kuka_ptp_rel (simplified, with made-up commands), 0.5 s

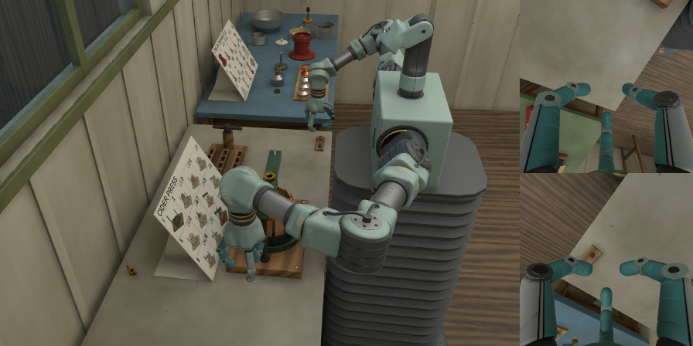R joints 40 95 -71 111 -117 71 168, 283 -533 846, 0 0 -100, 98 19 0, 43, tips 0 -30 132, 25 14 132, -25 15 133. L joints 128 74 -124 111 -115 109 -126, 399 428 1046, 0 0 -100, -57 -82 0, 53, tips 0 35 147, 30 -18 146, -30 -17 147. Torso joints 391. Base. Camera 222 1232 1926, 13 -79 -60, -99 -15 -2

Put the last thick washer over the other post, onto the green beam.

R: PTP_REL {A1 -4.64, A2 -4.67, A3 -5.46, A4 -20.66, A5 13.95, A6 -12.76, A7 -5.99}
R: GRIP(42.7)
L: GRIP(53.6)
